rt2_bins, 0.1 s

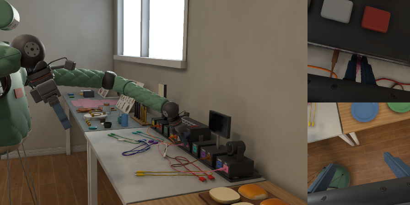R 395 -525 352, 41 8 -91, 20 -98 0, 110. L 942 147 55, 41 8 -91, 20 -98 0, 11. Base. Camera 498 -1392 549, 17 97 -17, 99 -17 2

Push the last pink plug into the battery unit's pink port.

0 128 128 128 128 128 128 0 128 128 128 128 128 128 195 128 128 128
